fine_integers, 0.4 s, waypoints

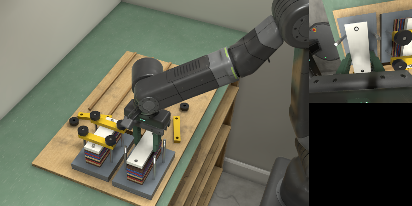R 494 142 115, 0 0 -100, 100 -4 0, 44. Base. Camera 153 911 1008, 29 -69 -66, -91 -41 3
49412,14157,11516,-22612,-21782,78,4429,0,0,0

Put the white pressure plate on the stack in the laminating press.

49421,14074,10133,-22516,-21884,76,5629,18,-14,5
